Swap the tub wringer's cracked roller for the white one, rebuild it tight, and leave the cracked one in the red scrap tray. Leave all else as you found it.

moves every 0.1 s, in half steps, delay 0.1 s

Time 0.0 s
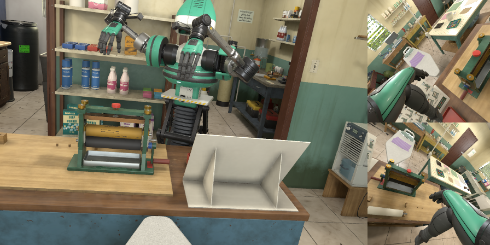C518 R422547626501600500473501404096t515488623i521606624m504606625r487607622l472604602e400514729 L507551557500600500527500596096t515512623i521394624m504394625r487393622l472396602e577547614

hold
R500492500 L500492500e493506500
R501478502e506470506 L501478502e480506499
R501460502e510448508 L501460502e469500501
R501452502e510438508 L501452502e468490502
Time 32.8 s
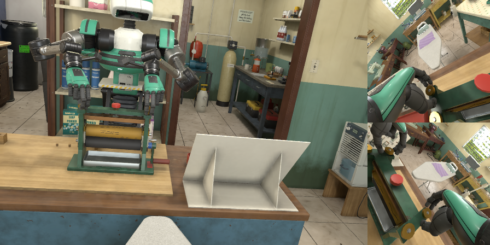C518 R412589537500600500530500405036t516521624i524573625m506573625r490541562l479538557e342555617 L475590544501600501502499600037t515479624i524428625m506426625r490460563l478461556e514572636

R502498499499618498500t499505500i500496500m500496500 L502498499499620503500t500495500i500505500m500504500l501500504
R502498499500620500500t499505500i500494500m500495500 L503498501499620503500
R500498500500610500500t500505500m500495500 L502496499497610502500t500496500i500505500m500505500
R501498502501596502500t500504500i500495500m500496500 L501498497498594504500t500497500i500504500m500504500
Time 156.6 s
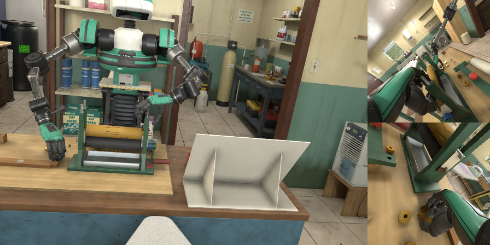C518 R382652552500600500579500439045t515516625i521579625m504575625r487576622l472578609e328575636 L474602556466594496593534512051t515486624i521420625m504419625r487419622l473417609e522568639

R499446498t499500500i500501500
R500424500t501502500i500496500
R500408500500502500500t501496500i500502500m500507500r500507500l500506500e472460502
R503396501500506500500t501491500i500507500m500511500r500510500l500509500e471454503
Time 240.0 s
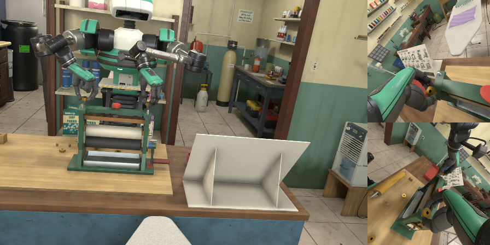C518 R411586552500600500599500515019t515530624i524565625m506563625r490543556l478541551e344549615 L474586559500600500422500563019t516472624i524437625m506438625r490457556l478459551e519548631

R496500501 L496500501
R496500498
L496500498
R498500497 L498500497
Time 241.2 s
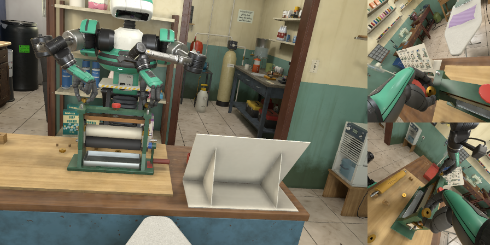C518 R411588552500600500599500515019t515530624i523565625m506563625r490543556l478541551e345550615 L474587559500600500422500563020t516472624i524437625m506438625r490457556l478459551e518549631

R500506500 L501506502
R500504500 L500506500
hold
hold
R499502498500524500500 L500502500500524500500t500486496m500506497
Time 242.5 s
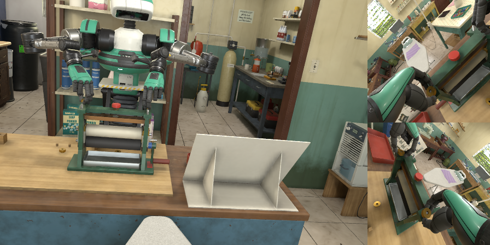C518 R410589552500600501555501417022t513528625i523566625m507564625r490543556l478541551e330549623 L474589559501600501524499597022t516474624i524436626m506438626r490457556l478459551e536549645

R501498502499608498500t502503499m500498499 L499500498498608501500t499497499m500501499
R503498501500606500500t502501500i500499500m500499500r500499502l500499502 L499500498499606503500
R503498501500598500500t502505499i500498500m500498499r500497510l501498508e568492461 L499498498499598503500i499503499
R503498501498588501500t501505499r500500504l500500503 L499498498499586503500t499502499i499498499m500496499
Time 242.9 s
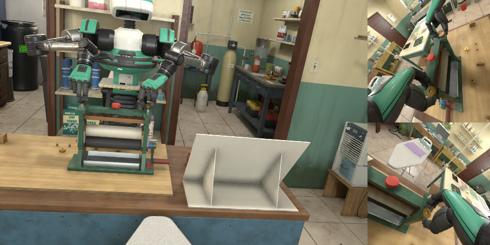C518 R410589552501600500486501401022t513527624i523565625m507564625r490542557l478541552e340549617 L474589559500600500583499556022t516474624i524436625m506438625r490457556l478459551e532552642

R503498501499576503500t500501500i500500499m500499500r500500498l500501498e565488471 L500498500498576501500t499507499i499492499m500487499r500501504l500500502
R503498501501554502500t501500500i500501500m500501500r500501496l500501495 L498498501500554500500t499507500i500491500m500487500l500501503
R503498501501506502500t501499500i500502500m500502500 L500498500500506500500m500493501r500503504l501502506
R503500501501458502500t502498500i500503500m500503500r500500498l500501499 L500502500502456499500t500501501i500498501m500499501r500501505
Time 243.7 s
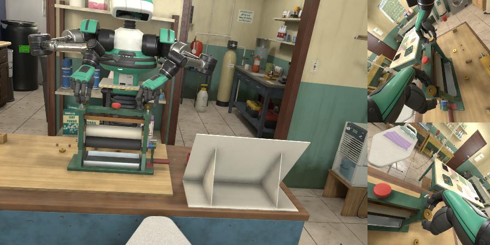C518 R411589552499600500508500400035t514521624i524572625m507572625r490541559l478541552e335548620 L474589559500600501568499573038t515480624i523427626m506426625r490460565l478460559e536550645

R499500498502390499500t501499500l500499503 L497498499498392501500r500500501
R501502497502390499500t501503500m500499500r500500506l501498506 L499500498500392500500t500499500i500502500m500501500
R501500497500392500500t501505500i500496500m500495500 L499500498500392500500t500495500i500505500m500505500
R499498498502392499500 L499498498500390500500i500505500
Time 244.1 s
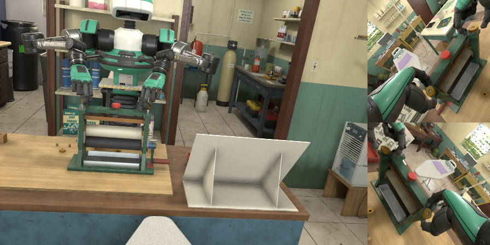C518 R411589553499600500567501425035t515522624i524572625m507573625r490540565l479539558e330549623 L474589559500600500511500599037t515479624i523428626m506427625r490460566l478460559e534550643

R500500500502396499500t500505500i500496500m500495500 L498500501500396500500t500495500i500506500m500505500
R502500499501406497500t500504500i500496500m500495500 L500500500501406497500t500496500i500505500m500505500
R503500501502418499500i500496500 L500500500502418499500t500496500
R501500502502426499500t500501500i500501500m500499500e556494469 L500500500502426499500t500496499i500503499m500502499r500500499
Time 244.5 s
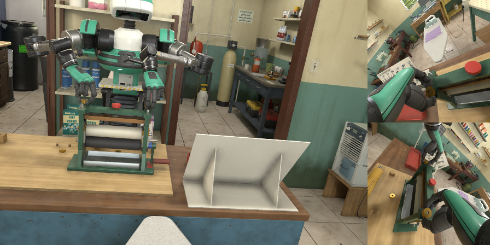C518 R410589552500600500600500490023t515528624i524567625m507565625r490540566l479539559e338552618 L473588559499600499440500580024t515474625i523436626m506435625r490460566l478460559e524551635

R501498502500458500500t500508498i500498499m499497499r500500498l500501499 Lt501488497i500505498m500504498r500500497l500500498
R500498500500510500500t501515495i499494498m499494497r500500497l500501498 L500500500502508496500t503481494i499508497m499507497
R500498500500558500500t501519494i499492498m499491496r500500497l501500497 L501500502502558499500r500500497l501500497
R500498500500592500500t500512497i499495499m500495498r500500497l501500497 L501500502502592499500t504481495i499507498r500500497e563496544
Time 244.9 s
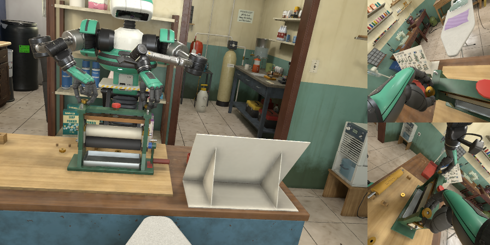C518 R410589552500600500600500499020t515530624i524566625m506564625r490540564l479539558e339551618 L473589559500600500433501574020t514472624i523437625m506436624r490460563l478460557e523551634

R503498501499606498500i499494499m500495498r500500497 L503500501500608500500i499508498m500506498r500500497l501499498
R503496501499610498500t501513496i499493498m500494498r500500497l500500498 L502498499500612500500t502483495r500500497l500499498
R503498501499608498500t502517495i499492498m500493498r500500497l500500498e478496515 L502500499500610500500t501485495r500500497l500500498
R502496499499608498500l500501498 L501500497500610500500t500487496i499508497m500504498l500500498
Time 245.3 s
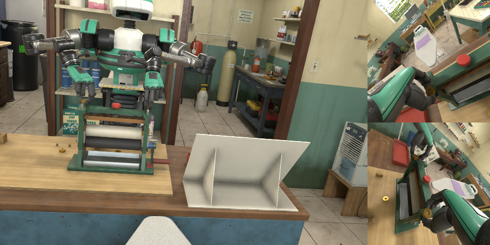C518 R410589553499600501575501434019t514530624i524565625m506564625r490540560l479539555e330549623 L473589559501600500498500600020t516471624i524436625m506436624r490460560l479459554e534551644

R502496499499610498500m500492497r500501497l500501498 L502500499501610502500t500489497i499506498m501503499r500499498l500499498
R503496498499610498500t504515496m500493498l500501498 L502498499501610502500m501502499l500499498
R503496498499608498500t504513497i499494499m500494498 L501498497499608503500t500486496i499507498m500503499r500499498
R502496496498600501500t504512497i499496499m500495498r499501499l500501499 L501500497499600503500m500504498r499499499l500499499
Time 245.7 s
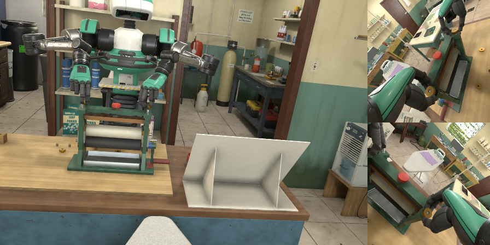C518 R411589553501600500511500401019t514530624i524565625m506563625r491541557l479540552e335549619 L473589559501600501566499575020t516472624i524436625m506436624r490459557l478459552e535552644

R502496499498592501500t503510497i499497499m500497498e569490463 L501498497499592503500t499487497m500505499e460500462
R502496499501580502500t501504499i500499499m500499499r500501500 L501498497499582503500t500495499i499503500m500502500r500500501
R501496497501570502500t500499500i500500499m500499500r501499500l500499500 L499498498500570500500t500501500i500499500m500499500l500501501
R501496497501528502500t500499500i500501500m500501500 L499498498500528500500i500499500m500498500
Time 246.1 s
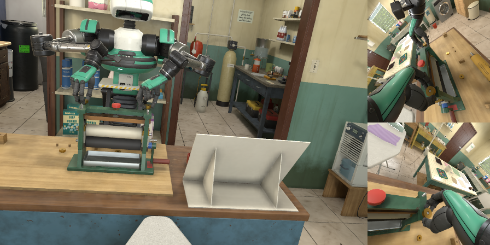C518 R411589552501600500448500415022t513528624i524565624m506564625r490541557l478541551e348549614 L474589559500600500598500519022t517472624i524435625m506436625r490459557l478458552e527553637

R502498499501478502500t501499500i500502500m500502500 L499500498501478502500t499502500i500499500m500497500
R498500501501430502500t501499500i500503501m500503500e441490523 L501500502501430502500t499502500i500498500m500497500
R498500504501402502500t501497499i500505500m500505500r500500501l500500501 L499498503500402500500t499504500i500496500m500495500
R497498502501390502500t501493499i500506500m500507500r499500503l500500503 L498498504500392500500t499505500i500494500m500494500r500500503l500500502
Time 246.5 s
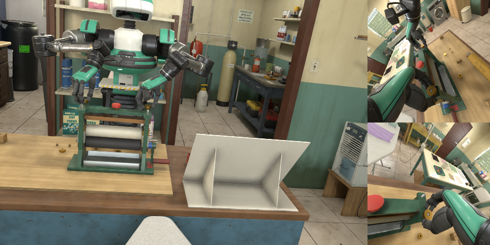C518 R411589552500600500472500404027t514525625i524568625m506567625r491541557l478540551e340548617 L474589559500600500590500544027t516475624i524433625m506433625r490459558l478459552e533553642

R497500502501390502500t501494500i500504500r499499504l500499503 L495498503498392501500i500495500r500500504l501503503
R497500499500392500500t501497500r499500506l501499505 L496500501498392501500r500501503l501502504e511502512
R499502498502392499500 L499500498500390500500m500499501r500500502l500500502
R498502497502392499500t501506500i500497500m501496500r500500505l501500504 L499500498501390502500t500495500i500505500m500504501r500501505l500500504
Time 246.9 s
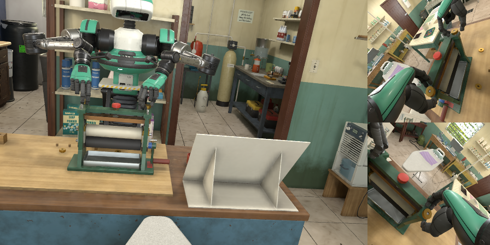C518 R411589553499600500545500411038t514520624i524572625m506573625r490540563l479539556e330548623 L473589559500600500536500593036t515479624i524428625m506428625r490459561l479461556e536552645

R499502498502392499500t501505500l500500503 L502498499500390500500i500505500
R499502498502394499500i500496500m500495500 L500500500500394500500t500495500i500505500m500506500
R500500500502402499500t500503500i500497500m500495500 L499500498502402499500t499496500i500504500m500505500
R500500500502412499500i500497500m500495500 L499500498502412499500t499499500i500501500m500501500e440496454
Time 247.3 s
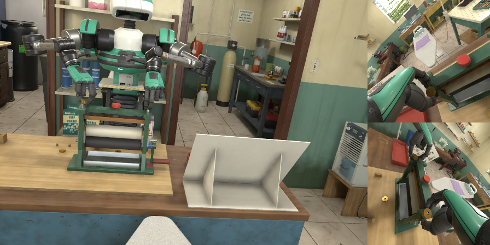C518 R410589552499600500596501471027t515525624i524568625m506567625r490540566l479539560e335551620 L473589559499600499457500590025t515474624i524434625m506434626r490460566l478461559e527553638

R501500502500422500500t500503500i500497500m500497500 L500500500502422499500t501495499i499501500m500502499r500500499
R503498501500442500500t500503500i500497500m499500500 L501500502502442499500t502489497i499504499m500504498r500500497l501499498
R501500502500488500500i499500500m500498499r500500499 L501500502503488498500t502482495i499508498m500508497
R500498500500540500500t501509498i499497499m500495498r500500498l500500498e467494515 L501500502503538498500t502483495i499507498m499508497r500500497l501499497
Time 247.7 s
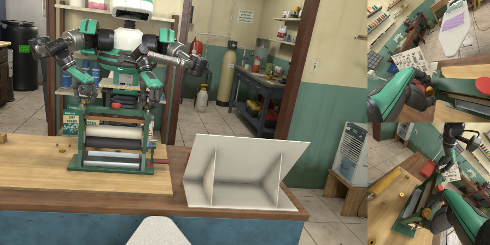C518 R411589552500600500600500510023t515527624i524566625m506565625r490540566l478539560e343552616 L473589559499600499426500567021t515472624i523437625m506435625r490460564l479461558e519553632

R498498501500582500500t501512497i499496499m500494498r500500497l501500497 L501500502502580499500t502482495i499507498m499510497r500500497
R501498502500602500500t501510497r500500497 L501500502500602500500r500500497l500500498
R501498502499610498500t501511497i499495499m500494498r500500497l501501497 L503500501500612500500t500482495r500500497l500500498e569496555
R504498502499610498500t502513496i499493498m500492497r500500497 L503500501500612500500t499485496i500505499m500507498r500500497l500500498
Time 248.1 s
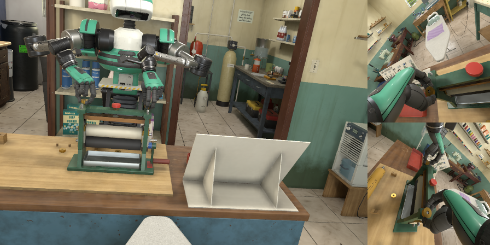C518 R410589552499600501585501447020t514529624i523565625m506563625r490540563l479539556e331550622 L473589559500600500481500598018t517471624i523438625m506437625r491460560l479460555e531552641

R503496501498610497500t503516495i499493498r500500497l500500498e490500507 L503500501500612500500t498488497i500503499m501505498l500499498
R503496501499612498500r500500497l500500498 L502500499500612500500t497491497i500502499m501504498r500499498l500499498
R504496499497612499500t503517495i499491498m499490497l500500498 L503500498499612503500t497494499i500501500m500503499l500499498
R504496499497612499500r500501497l500501498 L503500498499612503500t497495499i500500501m500502499r499499499
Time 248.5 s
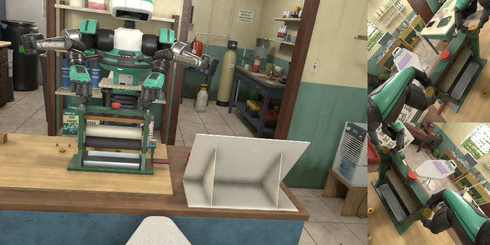C518 R410589553500600501525501403019t515530624i523565625m506563625r490540559l479540553e332550621 L473589559501600500554499584020t516472624i523438625m506436625r491459558l479459552e536553646

R504496499497604499500l500501498 L503500498499606503500t498493498i500501500m500503499r499498500
R505496497500594500500t503515496i499493498m500492497e569490463 L502500496499596503500t497494498i500501499m500503499
R505496497500582500500t501508498i500496499m500496498 L502500496499584503500t499497499i500500499m500501499r500499500
R503496498498574501500t500501500i500501500m500501500r500499501l500499501e563486472 L502498496501574502500t500500501i500500501m499500500r501501500
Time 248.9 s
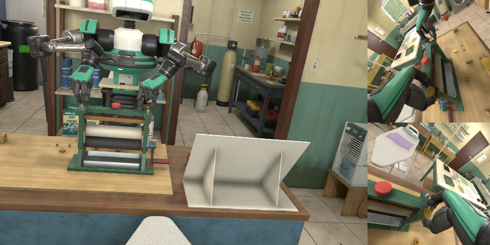C518 R410589553501600501461501408019t514528624i523564625m506562625r490540557l478541552e344549615 L473589559500600500594500534021t516472624i524437625m506436625r490458557l478459552e529554640

R503496498498556501500t501500500 L499500496501556502500t499501500i500499500m500499500
R503496498499530503500t501499500i500502500m500501500r500500501 L499500498501530502500t499502500i500499500m500498500r500501500
Rt502499500i500503500m500502500 Lt499502500i500498500m500497500
Rt501499500i500503500m500502500 L500498500500502500500t500502500i500497500m500497500
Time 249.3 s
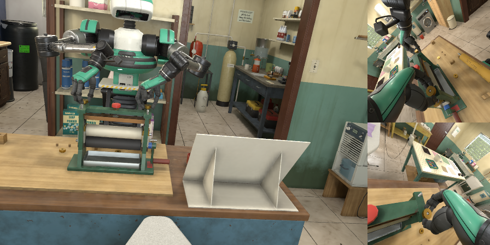C518 R411589552500600500440500420024t513526624i523566625m506565626r490540558l478540553e351548612 L474589559500600500600500509025t516474625i524435625m506434625r490459557l478459552e524554635

R498498501500500500500t501494499i500506500m500509499r500500502l501500502 L498498501t500505500i500492500m500494500r500500502l500500502
Rt501494500m500508500l501499504 Lt499505500r500501504l500501503
Rt501496500m500505500r500501504l500499503 Lt499503500i500496500m500496500
R500500500500484500500r500500504 L500500500500484500500l501502504
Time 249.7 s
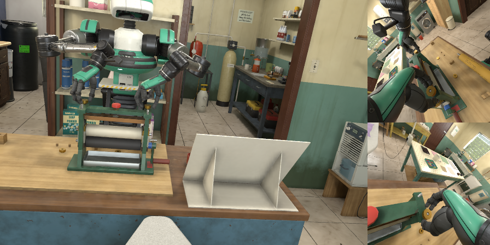C518 R411589552500600500440500420037t515520624i523572625m506573625r490540561l479539556e351548612 L473589559500600500600500509037t515479625i524427625m506428625r490460561l478460554e523554635

R500500500500460500500r500500502l500500502 L500500500500460500500r500500502
R500500500501430502500r500500502 L501500502500430500500r500500502l501501503e552500542
R499500503501406502500r500500502 L499498503500406500500r500500502l500500502
R498498504500394500500l500500502 L499496503500392500500r500500502
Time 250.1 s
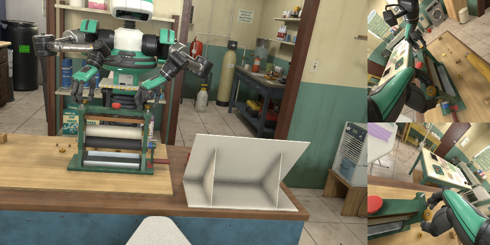C518 R411589552499600500478500403037t515520624i523572625m506573625r490540564l478539558e341548616 L474589559501600501587499549038t515480625i524427625m506427625r490460563l479461558e532554642

R497498502500390500500r500500502 L497498502498390501500r500500502l500500502
R497500499502390499500 L498498501498392501500e513506515
R499502498502390499500 L497500499498392501500r500500501
R501500497501392497500t500503500i500498500m500497500 L499500498500392500500t500495500i500503500m500503500
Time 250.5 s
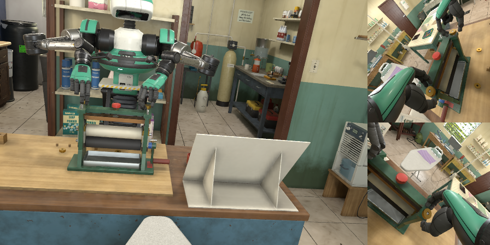C518 R411589553499600501550501414037t515520624i523572625m506573625r490540566l478539559e330549623 L473589559500600500530500595038t515480625i524427625m506427625r490460565l479461560e536554646

R501500497500392500500t500504500i500496500m500495500 L501500497500390500500t500494500i500505500m500505500
R499500498500394500500t500504500i500496500m500495500 L502498499500392500500t500494500i500505500m500505500
R500500500502400499500t500503500i500496500m500495500 L500500500502400499500t500495500i500505500m500505500e442498450
R500500500502410499500t500503500i500496500m500496500 L500500500502410499500t500498499i500501500m500501500
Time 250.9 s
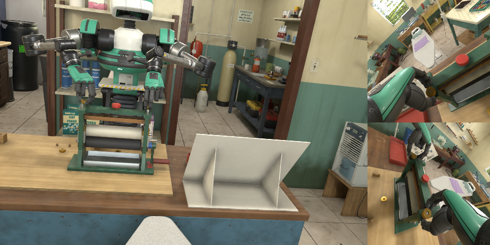C518 R411589552499600500592501461029t515524624i523569625m506568625r490540566l478539559e334551620 L474588559499600499467500594027t515474625i524432625m506432625r490460566l479461560e527554638

R502498499502422499500t500503500i500496500e555498470 L499500498502422499500t500493498i499502499m500502499r500500499l500500499
R503498501500436500500t500503500i500501500 L500500500502434499500t501486496i499505498m500504498r500500497l500500497
R501500502500478500500t500499500i500499500 L500500500503478498500t503480494i499508498m500507497l501500497
R500500500500530500500t500506499i500497499m500496499r500500499l501500499 L500500500502528496500r500500497l501499497
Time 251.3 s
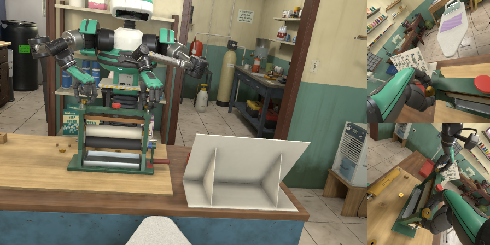C518 R411589552500600500600500509024t516526624i524567625m506565625r490540566l478539559e343551616 L473589559499600499427500568020t513471624i523436624m506435624r490460563l479461557e519555632

R499500498500576500500t501513496i499493498m500493497r500500497l501500497 L503500501501574497500t504481495i499507499m500508498r500500497l501499497
R500500500500600500500t501516496i499492498m500492497e433488536 L503500501500600500500e570496550
R500498500499608498500t502515496r500500497l501500497 L502500499500610500500t502482494i499506498r500500497l500500498
R500498500499608498500t502516496i499492498m500492497r500500497 L502500499502612499500t500484495i499505498m500506498l500500498
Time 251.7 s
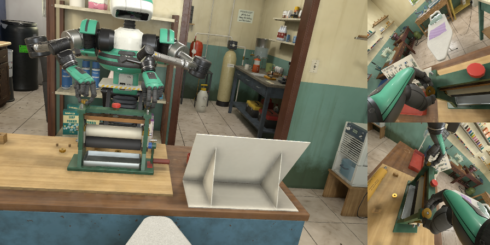C518 R411589552499600501587501450019t514529624i524564625m506564625r491540563l479539556e332550622 L473589559500600500477500597019t516470624i524437625m506435625r491460560l479460554e530554640

R502498499499610498500l501501498e487500509 L502500499500612500500t499487496i499504499m500504498r500499497l500500498
R503498501499612498500t503516495i498490497m500490496r500500497l500500498 L501500497501614502500t498489497i499504499l500499498
R503498501497614499500t503514496i498492498m500491497l500500498 L501500497501614502500i499503499
R502496499497614499500t503512497i499493499m500493498r499500497l500500498 L502500496498614501500i499504499r499499499
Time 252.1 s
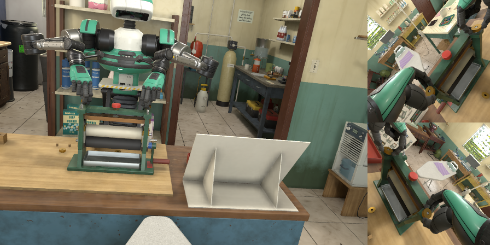C518 R410589553500600501538501407019t514529624i524564625m506563625r491540560l479539554e332550622 L473589559501600501543499590020t515471624i523436625m506435624r491459557l479460552e536555646

R503496498497608499500t503510498i499494499m500494498l500501498 L502500496498610501500t499487496l500499499
R503498498500596500500t503508498i499495499r500501498e569492463 L501500497499598503500t498486496r499498499e463496462
R503498498501584502500t502505499i499497499m500497499r500501500 L499500496501586502500t499492498i500503499m500503499r500499500
R502496499501574502500t500501500i500500499m500499500r500500501l500499501 L499498496499576503500t500499500i500501500m500501500r500501500l500501501
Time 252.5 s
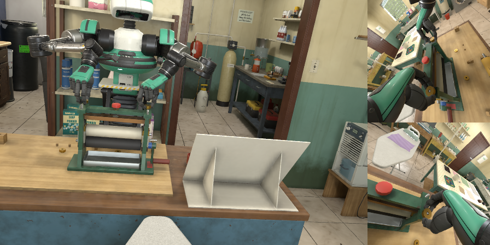C518 R410589552501600500462501407020t514528624i524564626m506564625r490540557l479540552e344549615 L474589559501600500594499535020t516471624i523436625m506435624r490458556l478458551e529554640

R502498499499546503500t500500499i500501500m500501500 L499500496499548503500t500501500i500499500m500499500
R502498499499498503500t501499500i500502500m500502500e502496499 L499500498501498502500t499502500i500498500m500498500r500501500
R500498500501446502500t501499499i500503500m500502499e460494515 L500500500500448500500t499502500i500498500m500497500
R498498501501408502500t501498500i500503500m500502500 L499498503500410500500t499502500i499498500m500497500
